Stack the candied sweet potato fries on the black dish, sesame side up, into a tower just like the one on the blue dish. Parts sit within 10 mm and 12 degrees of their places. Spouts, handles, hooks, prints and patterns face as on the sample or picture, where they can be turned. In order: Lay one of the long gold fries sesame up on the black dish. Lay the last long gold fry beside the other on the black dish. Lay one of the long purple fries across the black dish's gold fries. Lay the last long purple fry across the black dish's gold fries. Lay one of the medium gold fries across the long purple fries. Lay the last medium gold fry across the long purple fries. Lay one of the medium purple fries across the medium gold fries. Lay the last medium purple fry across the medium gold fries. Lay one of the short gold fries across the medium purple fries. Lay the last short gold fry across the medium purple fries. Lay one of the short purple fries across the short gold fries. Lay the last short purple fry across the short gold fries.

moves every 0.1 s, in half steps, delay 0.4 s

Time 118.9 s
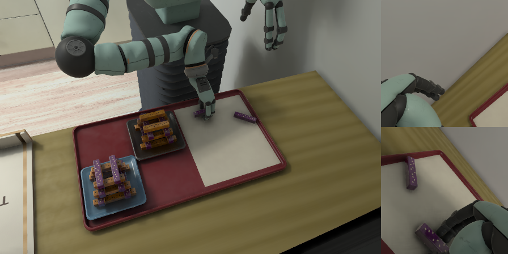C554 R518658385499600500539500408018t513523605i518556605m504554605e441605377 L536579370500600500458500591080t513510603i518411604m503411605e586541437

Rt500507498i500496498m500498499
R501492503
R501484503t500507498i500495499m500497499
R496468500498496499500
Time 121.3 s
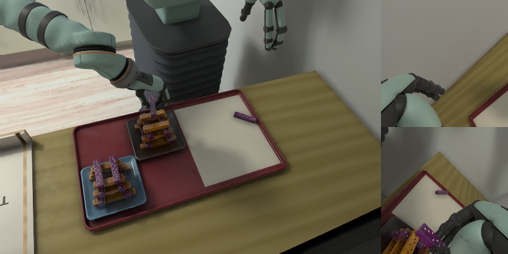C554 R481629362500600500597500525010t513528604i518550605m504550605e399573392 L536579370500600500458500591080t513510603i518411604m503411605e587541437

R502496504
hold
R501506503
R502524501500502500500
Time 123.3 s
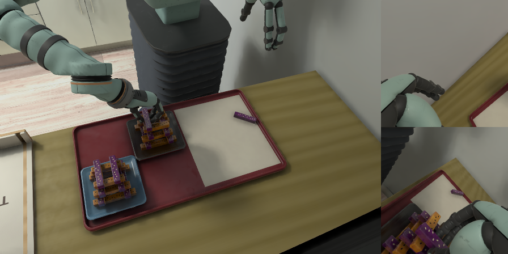C554 R479639361500600500594500533014t513526605i518552606m504552605e400578391 L536579370500600500458500591080t513510603i518411604m503411605e587541437

R531458511500490500500t499498500e522488483
R560476521500478500500
R585500529500468500500
R594516529500466500500
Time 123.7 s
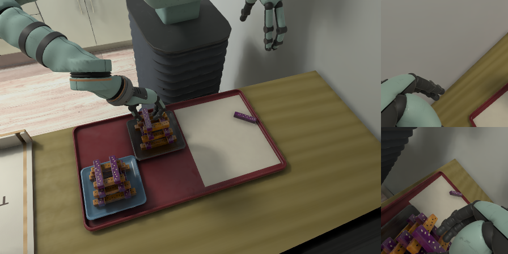C554 R481634361500600500594500535030t513518605i518561606m504561605e400577390 L536579370500600500458500591080t513510603i518411604m503411605e587541437

R594524529500466500500
R593524531500466500500
R590524532498466499500
R591526530498466499500
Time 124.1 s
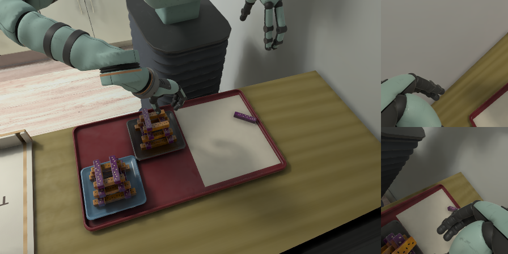C554 R496634366500600500585500553031t512518605i518561606m504561605e413581381 L536579370500600500458500591080t513510603i518411604m503411605e587542437

R591526530498466499500e610524483
R591526530498466499500
R591524530498466499500
R587524530498468499500
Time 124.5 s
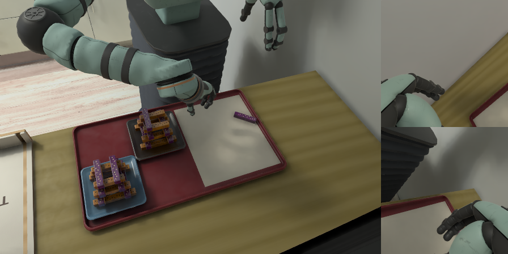C554 R517641372499600500567500574031t512518605i518561606m504561605e435589374 L536579370500600500458500591080t513510603i518411604m503411605e586541437

R577524526498472499500
R560522521500478500500
R540518514500486500500
R519508507498492499500
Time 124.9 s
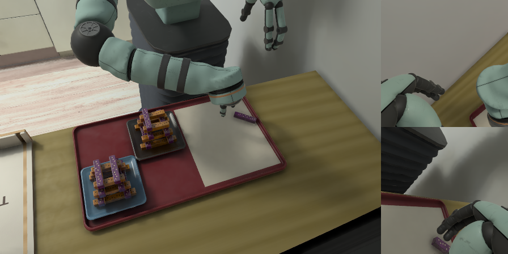C554 R537647378499600500546500589031t512518605i518561606m504561605e460594374 L536579370500600500458500591080t513510603i518411604m503411605e586541437

R504500505
hold
hold
hold
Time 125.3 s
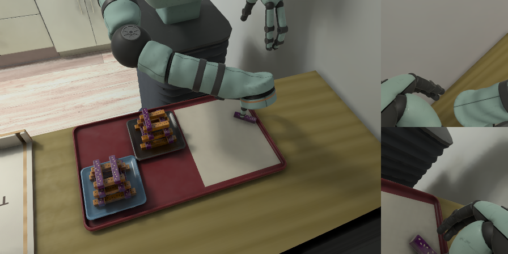C554 R547652381499600500534500594031t512518605i518561606m504561605e473597378 L537579370500600500458500591080t513510603i518411604m503411605e586541437

hold
R499498502
R497498501
hold
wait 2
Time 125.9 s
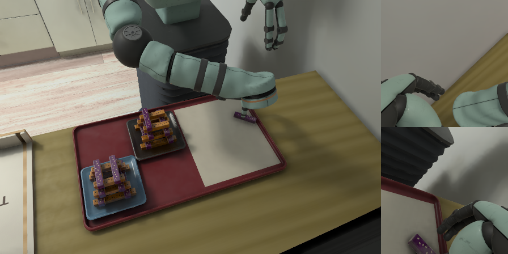C554 R547652381499600500534500594031t512518605i518561606m504561605e473597378 L536579370500600500458500591080t513510603i518411604m503411605e586541437

R501520503t500506500i500493500m500494500
R501538503500502500500i500488500m500489500
R501530503t500506500i500494500m500489500
R499514502t500505500i500494500m500495500
R499504502t500504500m500497500
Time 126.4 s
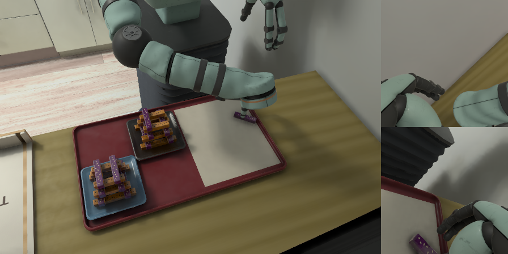C554 R547654381499600500534500594028t512519605i518560606m504560605e473598379 L536579370500600500458500591080t513510603i518411604m503411605e586541437

Ri500498500m500499500
Rt500504498i499496498m500497499
Rt501507498i499494498m500497499
hold
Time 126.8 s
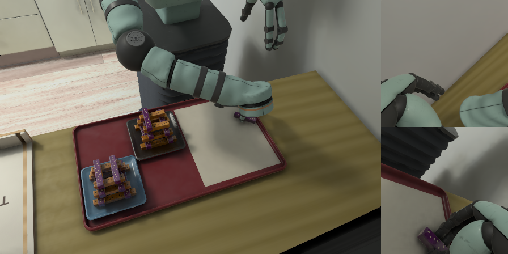C554 R547659381499600500535500594013t513525605i518552606m504551605e474601380 L536579370500600500458500591080t513510603i518411604m503411605e586541437

R499496502m500497499
R499488502
R496476502
R484462500498506499500t500507498
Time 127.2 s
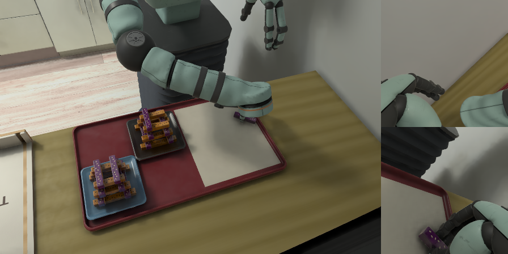C554 R547659381499600500535500594010t513526604i517549605m504549605e474601380 L536579370500600500458500591080t513510603i518411604m503411605e586541437

R466454494500514500500e450472478
R439454485500526500500e418470473
R416458481500534500500e390474478
R404462479503538499500e380476488
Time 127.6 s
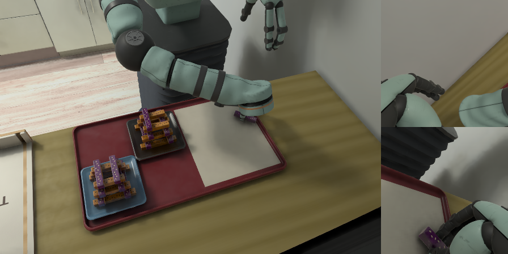C554 R546656381499600500536500593010t513526604i517549605m504549605e471599378 L536579370500600500458500591080t513510603i518411604m503411605e586541437

R402466478502540501500
R404468479502540501500
R405466477502540501500
R405466477500538500500
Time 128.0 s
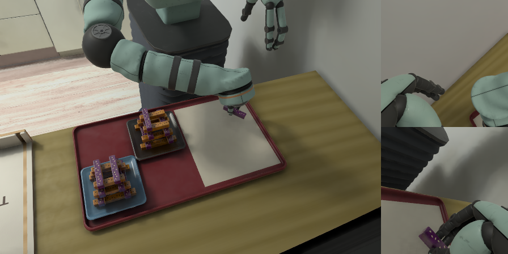C554 R532646377500600499555501584010t513527604i517549605m504549605e448592373 L536579370500600500458500591080t513510603i518411604m503411605e587541437

R406468478500538500500
R412472481502536501500
R419474483502534501500
R435482485502528501500
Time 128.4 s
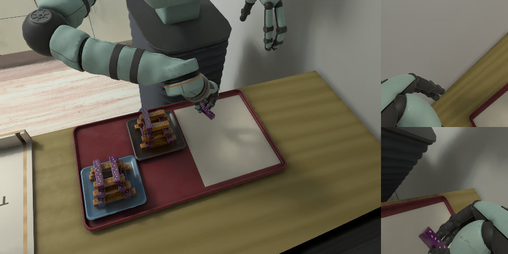C554 R510639372500600500577500563010t513527604i517549605m504549605e422585378 L536579370500600500458500591080t513510603i518411604m503411605e587541437

R455492490501520503500
R477494496499510502500
hold
hold
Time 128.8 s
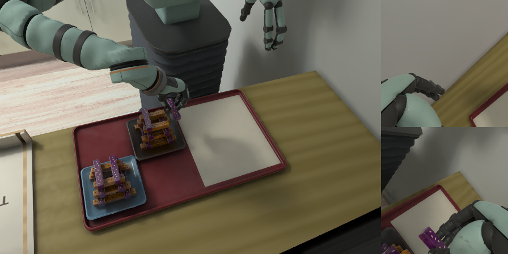C554 R490634367500600500593500538010t513527604i517549605m504549605e405578387 L536579370500600500458500591080t513510603i518411604m503411605e587541437

hold
R501498503
hold
hold
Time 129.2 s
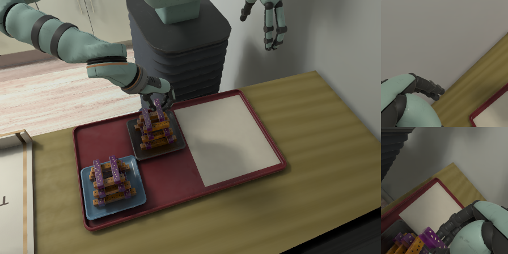C554 R487633366500600500594500534010t513527604i517549605m504549605e402577389 L536579370500600500458500591080t513510603i518411604m503411605e587541437

R502498504
hold
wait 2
R501512503
R501528503e508510493
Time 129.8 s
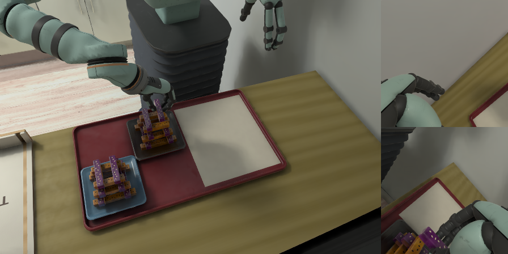C554 R487634366500600500594500534010t513527604i517549605m504549605e402577389 L536579370500600500458500591080t513510603i518411604m503411605e587541437

R501524503
R501514503
hold
hold
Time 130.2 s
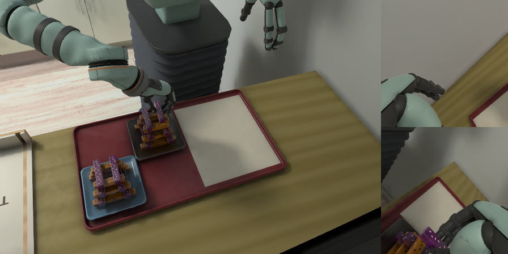C554 R487638366500600500594500534010t513527604i517549605m504549605e403578388 L536579370500600500458500591080t513510603i518411604m503411605e587541437

hold
hold
hold
Rt499506499i500496499m500497499
